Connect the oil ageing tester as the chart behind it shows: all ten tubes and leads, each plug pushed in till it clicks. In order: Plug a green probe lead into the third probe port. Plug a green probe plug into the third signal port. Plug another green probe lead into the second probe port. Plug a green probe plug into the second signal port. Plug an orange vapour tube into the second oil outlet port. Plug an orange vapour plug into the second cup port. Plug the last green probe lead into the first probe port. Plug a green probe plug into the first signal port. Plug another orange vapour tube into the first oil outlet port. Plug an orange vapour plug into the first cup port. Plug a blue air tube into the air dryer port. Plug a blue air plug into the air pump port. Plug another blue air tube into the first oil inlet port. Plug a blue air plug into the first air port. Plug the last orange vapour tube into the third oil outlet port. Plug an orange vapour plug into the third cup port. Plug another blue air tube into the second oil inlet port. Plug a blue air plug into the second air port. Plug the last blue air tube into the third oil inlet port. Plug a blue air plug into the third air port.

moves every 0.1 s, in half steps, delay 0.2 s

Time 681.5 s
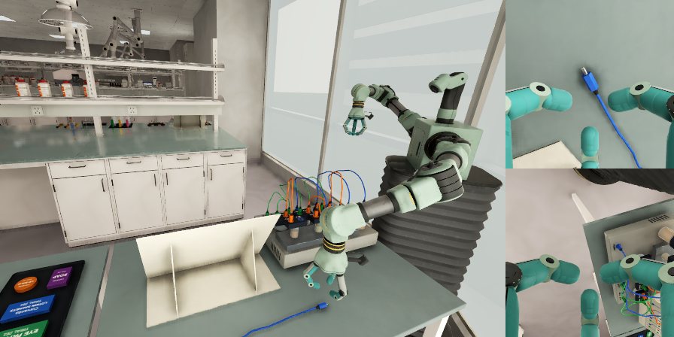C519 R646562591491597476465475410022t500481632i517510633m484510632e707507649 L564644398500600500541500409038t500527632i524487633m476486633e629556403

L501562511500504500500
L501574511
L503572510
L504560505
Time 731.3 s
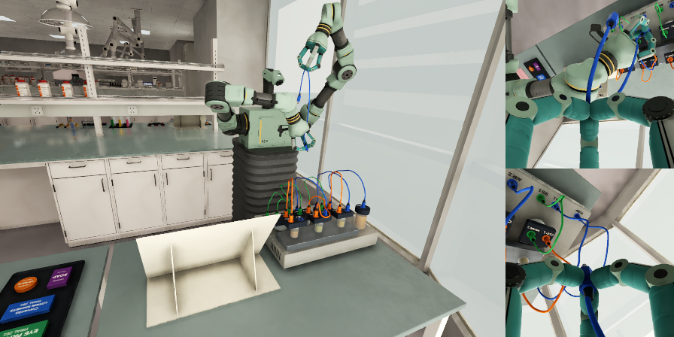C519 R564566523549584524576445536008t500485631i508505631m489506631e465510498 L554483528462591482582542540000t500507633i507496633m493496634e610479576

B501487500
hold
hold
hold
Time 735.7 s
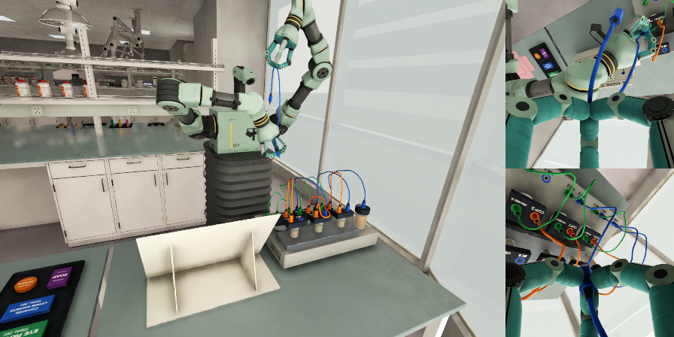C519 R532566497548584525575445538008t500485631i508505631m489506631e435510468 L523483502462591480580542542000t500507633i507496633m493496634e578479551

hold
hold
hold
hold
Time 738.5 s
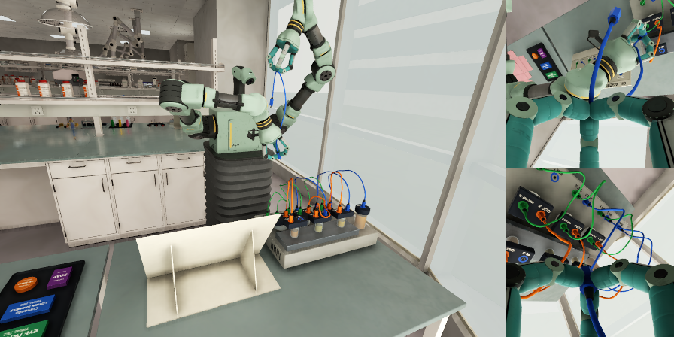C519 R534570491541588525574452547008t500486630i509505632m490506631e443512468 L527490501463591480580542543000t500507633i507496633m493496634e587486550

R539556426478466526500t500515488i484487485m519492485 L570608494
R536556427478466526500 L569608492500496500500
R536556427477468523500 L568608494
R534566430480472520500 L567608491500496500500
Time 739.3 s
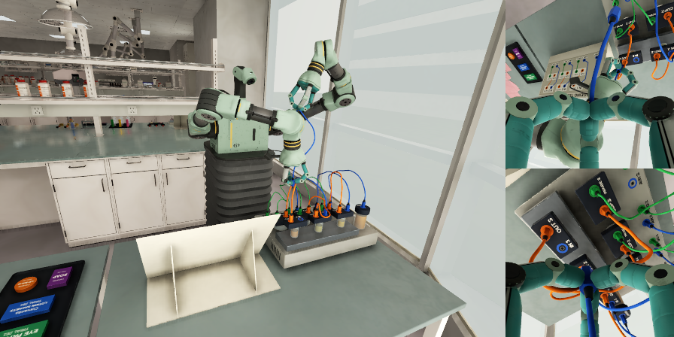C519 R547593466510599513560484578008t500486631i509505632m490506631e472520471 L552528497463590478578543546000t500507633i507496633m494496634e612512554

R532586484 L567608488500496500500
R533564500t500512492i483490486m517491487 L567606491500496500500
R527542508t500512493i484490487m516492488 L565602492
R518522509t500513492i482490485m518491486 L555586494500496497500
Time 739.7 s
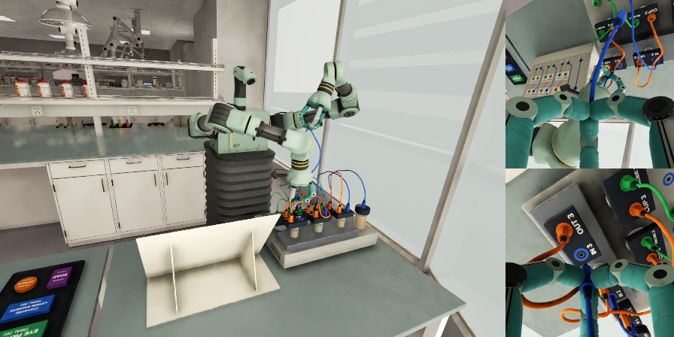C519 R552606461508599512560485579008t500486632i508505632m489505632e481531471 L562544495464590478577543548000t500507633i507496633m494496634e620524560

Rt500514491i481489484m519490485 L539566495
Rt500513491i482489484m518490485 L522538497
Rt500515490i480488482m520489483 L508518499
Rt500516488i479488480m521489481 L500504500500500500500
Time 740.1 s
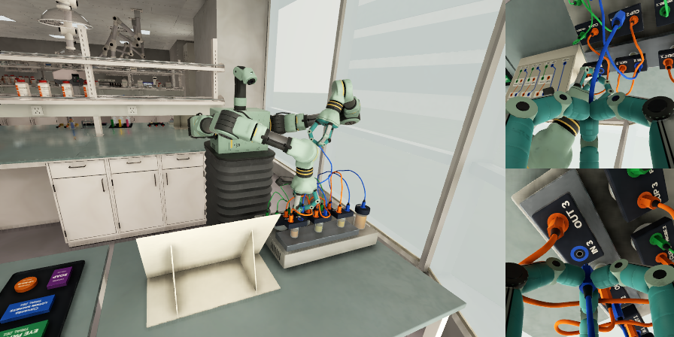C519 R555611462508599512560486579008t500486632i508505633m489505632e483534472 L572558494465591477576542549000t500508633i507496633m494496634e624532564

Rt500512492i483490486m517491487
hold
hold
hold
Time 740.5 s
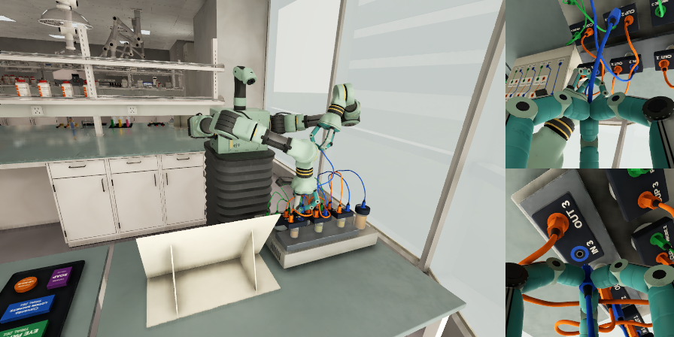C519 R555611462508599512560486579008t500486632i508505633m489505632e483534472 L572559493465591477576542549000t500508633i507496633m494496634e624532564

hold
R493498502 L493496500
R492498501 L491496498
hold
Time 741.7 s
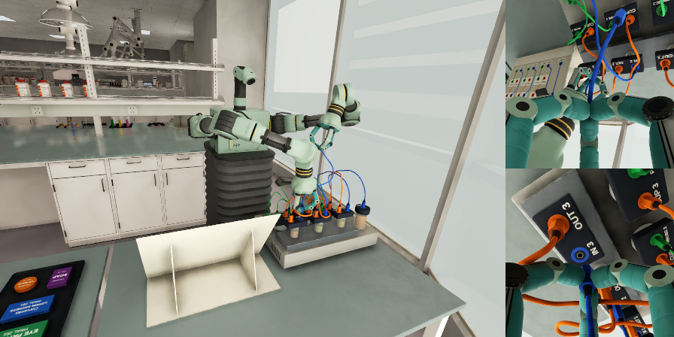C519 R555611462508599512560486579008t500486633i508505633m489505633e483534472 L572559493465591477576542549000t500508633i507496633m494496634e624532563

R496504499495498504500
R494508498491498505500
R492512497
R494512498
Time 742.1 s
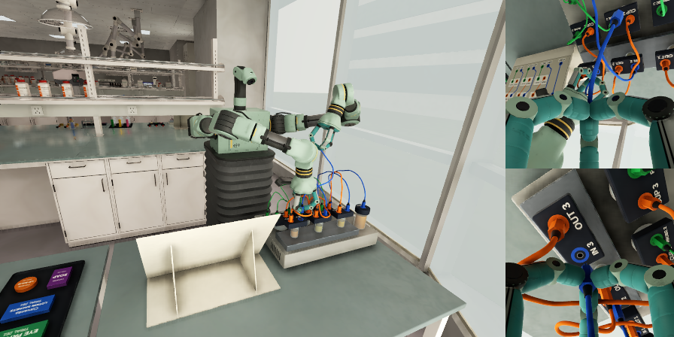C519 R554612462507599510560488579008t500486633i508505633m489505633e484534472 L572559493465591477576542549000t500508633i507496633m494496634e624532563

R494514498
R494514501
R496514502
R496512502
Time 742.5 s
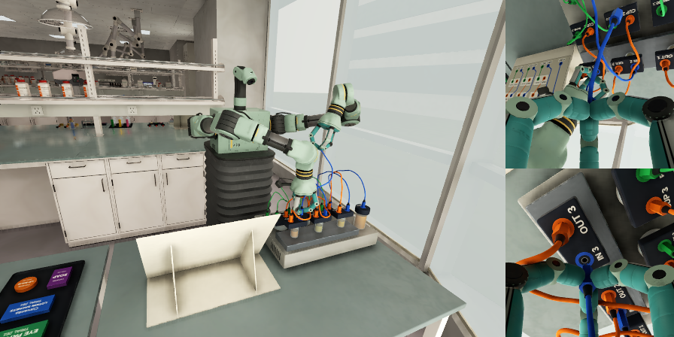C519 R554614461506600508560491580008t500486633i508505633m489505633e484534472 L572559493465591477576542549000t500508633i507496633m494496634e624532563

R498512503
R498510503
R496508502t500513491i482489485m518491486
Rt500515489i480488482m520490483
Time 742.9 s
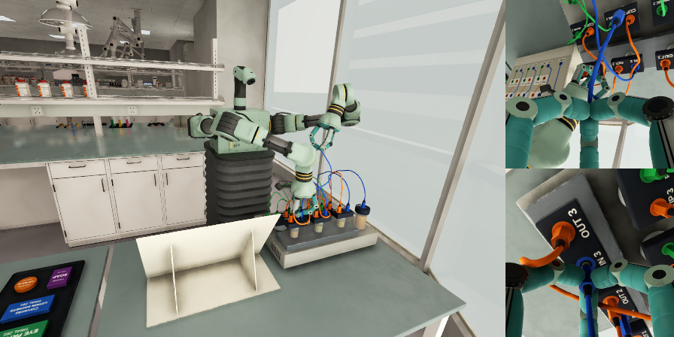C519 R554616461506600507560491580008t500486632i508505633m489505633e484536472 L572559493465591477576542549000t500508633i507496633m494496634e624532563

R496504502500500500500t500516488i479487480m522489481
Rt500517487i478487478m523488479
hold
hold
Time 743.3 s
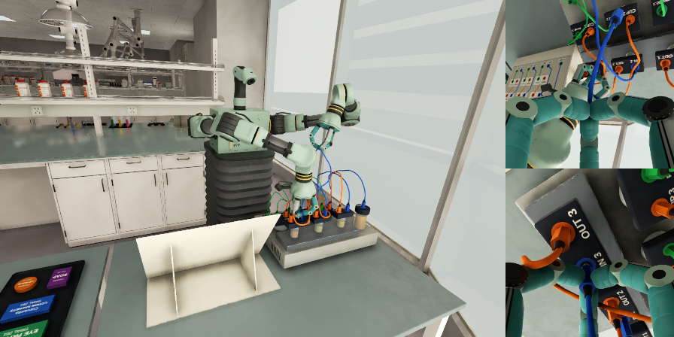C519 R554616461506600507560491580008t500486632i508505633m489505632e485536472 L572559493465591477576542549000t500508633i507496633m494496634e624532563

hold
hold
R496510502
R496516502
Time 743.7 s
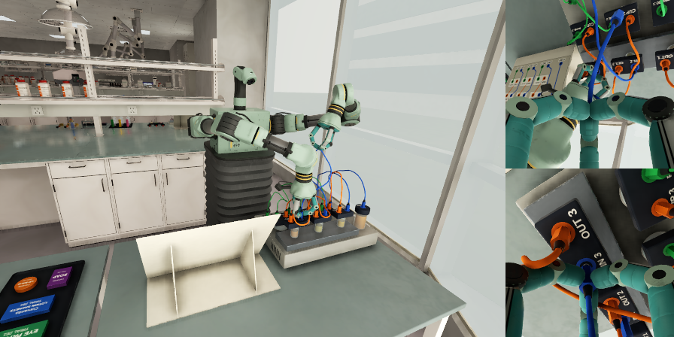C519 R554616461505600507560491580008t500486632i508505633m489505632e485536472 L572559493465591477576542549000t500508633i507496633m494496634e624532563

R496522502
R496524502
R496524502
L497498500
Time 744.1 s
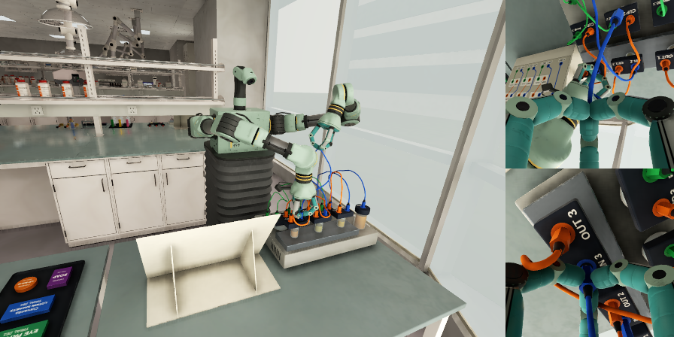C519 R554617461506600507560491580008t500486632i508505632m489505632e485537472 L572559493465591477576542549000t500508633i507496633m494496634e624532563

R496508502
R496502502
R496500502
hold
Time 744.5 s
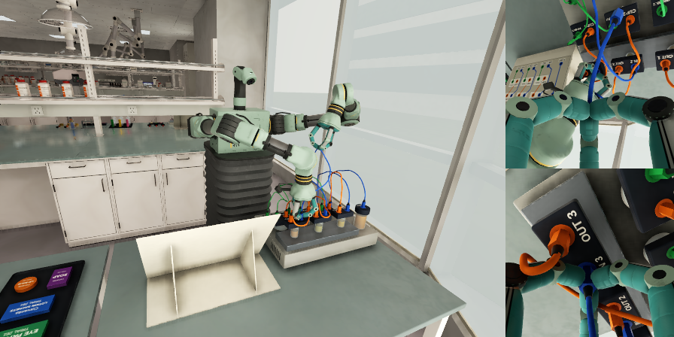C519 R554618461506600507560491580008t500486632i508505632m489505632e485537472 L572559493465591477576542549000t500508633i507496633m494496634e624532563

hold
hold
R496500502t500515489i480488481m520489482
R496498502t500507495i491494491m511495491
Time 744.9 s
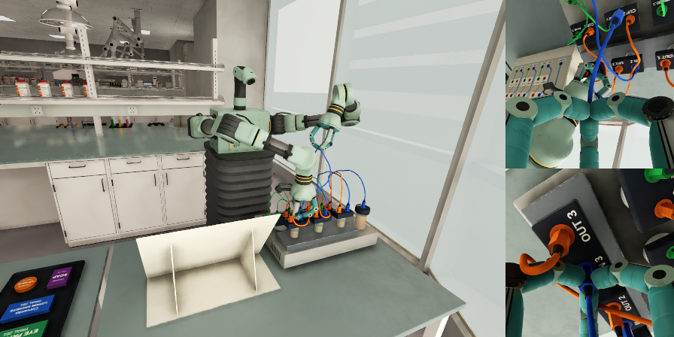C519 R554618461505600507560491580008t500486632i508505633m489505632e485537472 L572559493465591477576542549000t500508633i507496633m494496634e624532563

Rt500498499i504502498m499502498
Rt500494501i509504500m494505500
R496492502t500494501i510505501m493505501
R496482502t500495501m494504501
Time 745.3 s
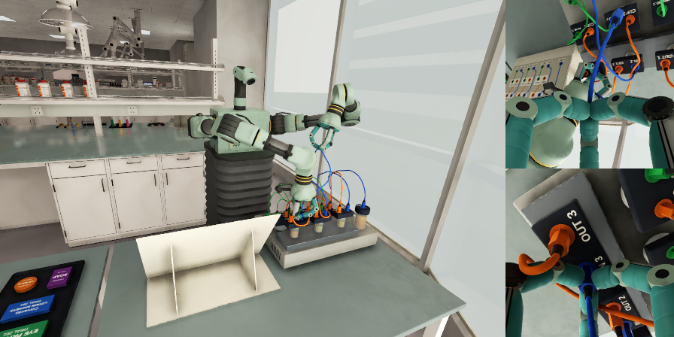C519 R554618461505600507560491580013t500484632i511507631m488507631e485537472 L572559493465591477576542549000t500508633i507496633m494496634e624532563

R494468501t500496501i502501501m497502501
R494454501t500497500
R491436495
R489422491t500499500
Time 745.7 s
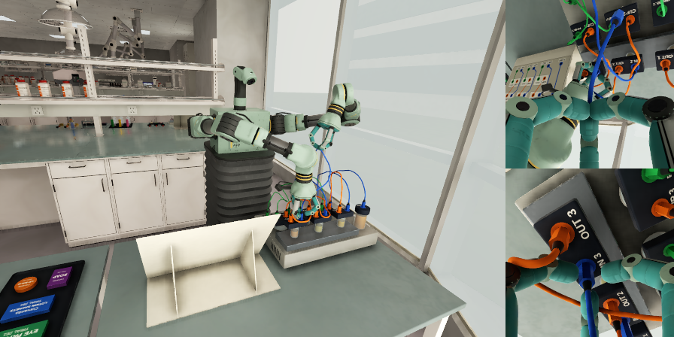C519 R554614461505600507560491580025t500479633i517510633m482510633e484535472 L572559493465591477576542549000t500508633i507496633m494496634e624532564

R487406490498496496500
R488394493495488494500t500501500m501500500
R490386497490478490500t500502500 L492496501
R493384502488468486500t500502500 L484496501
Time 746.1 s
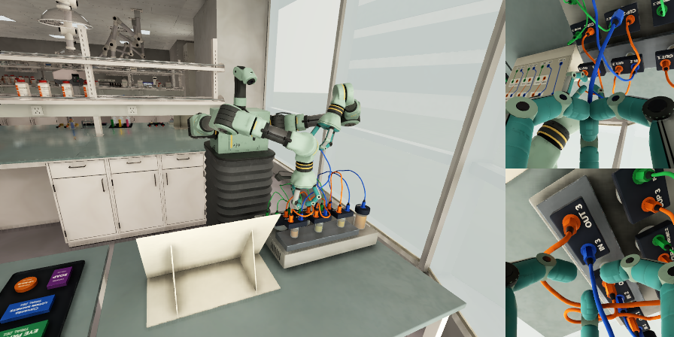C519 R553601459507600507558491581025t500478633i517510633m482510633e481526473 L572559493465591477576542549000t500508633i507496633m494496634e624532563

R492388507487462485500 L473494499
R489398514486458482500 L460492500
R478418529485458481500 L444488497
R467440546485458481500 L430486496
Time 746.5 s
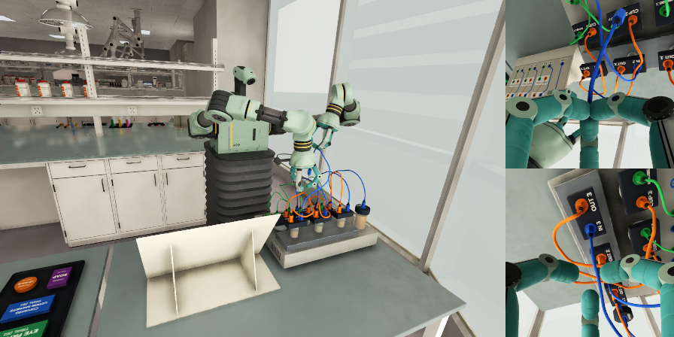C519 R552584460514599501541493591023t500480633i517510633m483510633e475515474 L569559493465591477576542549000t500508633i507496633m494496634e623532562

R458462561485458481500 L415484495
R454476573485456481500 L408484495
R450482578485456481500 L408484495
R449486579486456482500 L414484494
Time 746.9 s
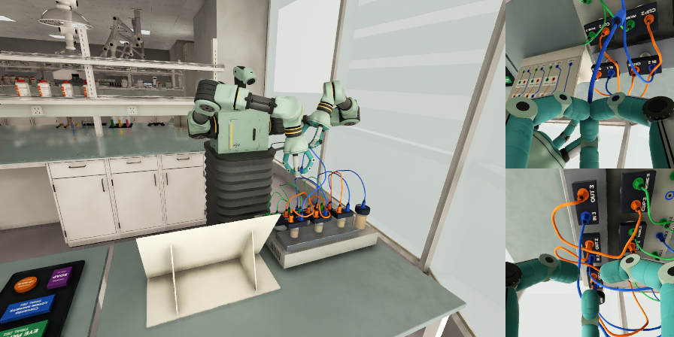C519 R547576468525597497518498598023t500480633i517510633m483510633e462509473 L557557492465591477576542549000t500508633i507496633m494496634e620530555

R449484579486458482500 L425486495
R449486579486458482500 L440488496
R449486582486458482500e434490497 L456490499
R451484583486456479500e437492500 L470494497499500502500m522513477
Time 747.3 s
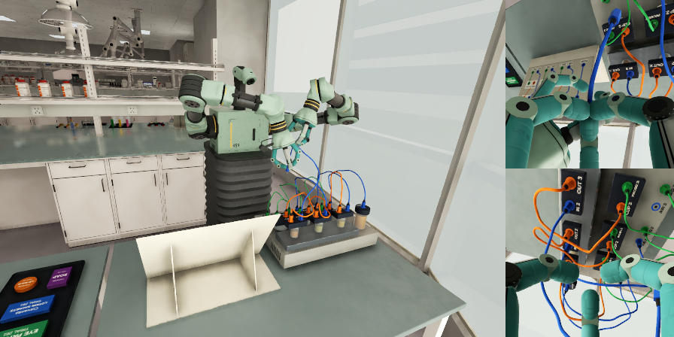C519 R540574480535593496494506600023t500480633i517510633m484510632e450506471 L545555491465591477576542549000t500508633i507496633m494496633e615527547

R453482585485456481500 L480498497
R454482583485456481500m498501501
R452484579485458483500
R454488573485460483500m499500500
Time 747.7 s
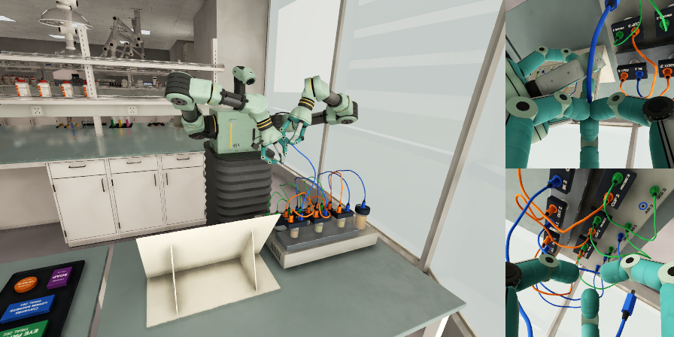C519 R531571494548588499469517594023t500480633i517510633m483510633e440505471 L541554490464590477576543549000t500508633i507496633m494496633e613527544

R462490559488468486500
R471492544492476491500
R483494525496486495500
hold
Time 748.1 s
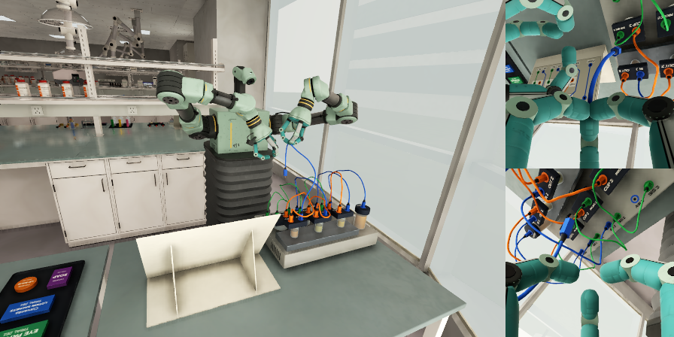C519 R526570503554584503455526585023t500480633i517510633m483510633e433505472 L541554490464590477576543549000t500508633i507496633m494496633e613527544

hold
hold
hold
hold
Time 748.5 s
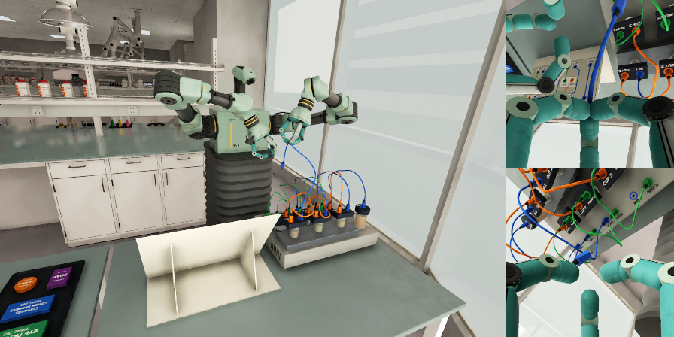C519 R525570504554584503454526585023t500480633i517510633m483510633e432505472 L541554490464590477576543549000t500508633i507496633m494496633e613527544

L499498504
R500498503
hold
hold
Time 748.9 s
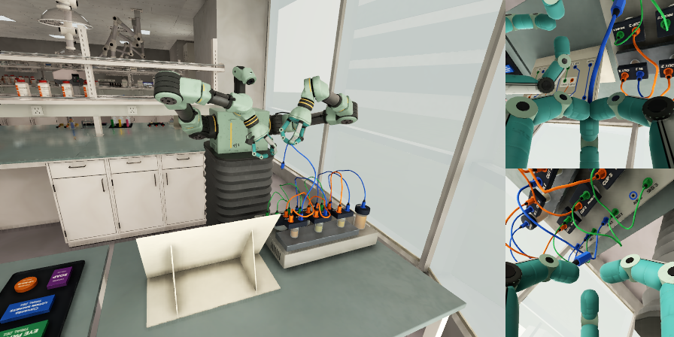C519 R525570504554584504454526585023t500480633i517510633m483510633e432505472 L541554491464590477576543549000t500508633i507496633m494496633e613527544

hold
hold
hold
hold
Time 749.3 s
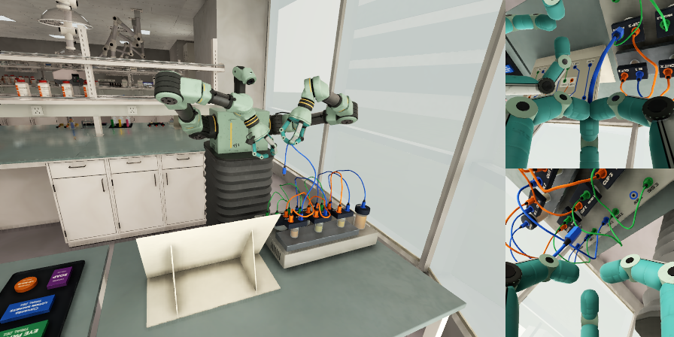C519 R526570504554584504454526585023t500480633i517510633m483510633e433505472 L541554491464590477576543549000t500508633i507496633m494496633e613527544

hold
hold
hold
hold
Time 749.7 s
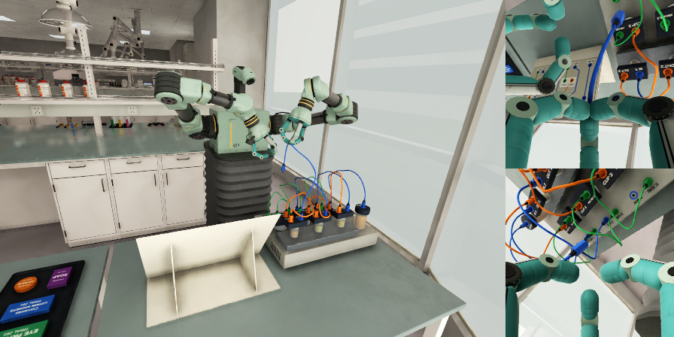C519 R526570504554584504454526585023t500480633i517510633m483510633e433505472 L541554491464590477576543549000t500508633i507496633m494496633e613527544

hold
hold
hold
hold
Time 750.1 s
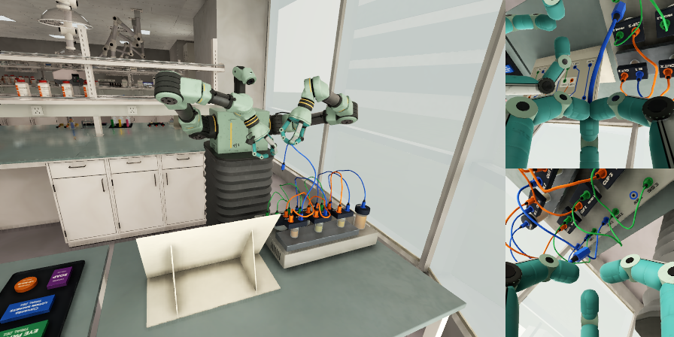C519 R526570504554584504454526585023t500480633i517510633m483510633e433505472 L541554491464590477576543549000t500508633i507496633m494496633e613527544

hold
hold
hold
hold
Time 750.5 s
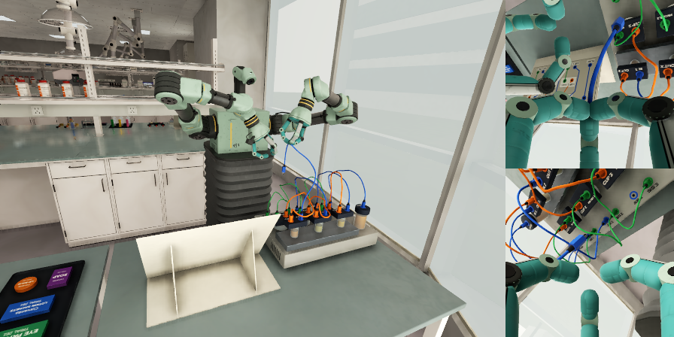C519 R526570504554584504454526585023t500480633i517510633m483510633e433505472 L541554491464590477576543549000t500508633i507496633m494496633e613527544

hold
hold
hold
hold
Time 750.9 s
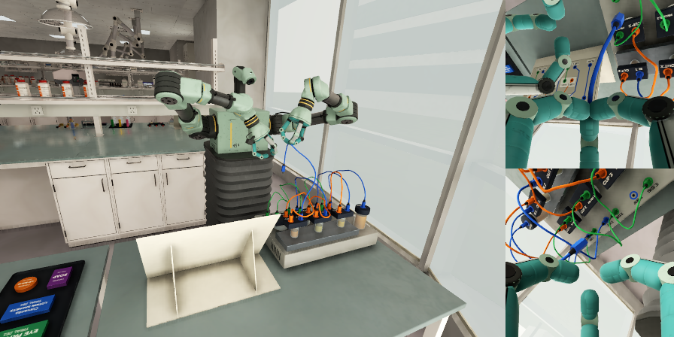C519 R526570504554584504454526585023t500480633i517510633m483510633e433505472 L541554491464590477576543549000t500508633i507496633m494496633e613527544

hold
hold
hold
hold
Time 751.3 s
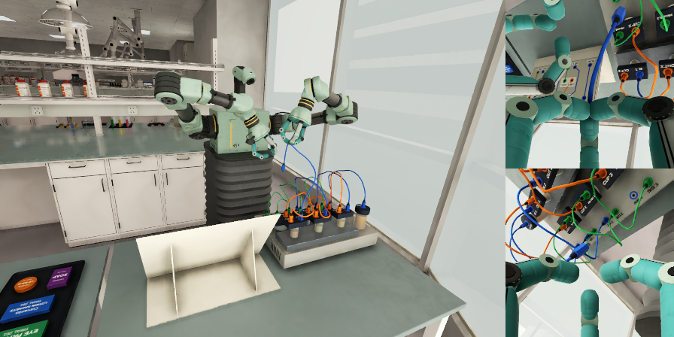C519 R526570504554584504454526585023t500480633i517510633m483510633e433505472 L541554491464590477576543549000t500508633i507496633m494496633e613527544

hold
hold
hold
hold
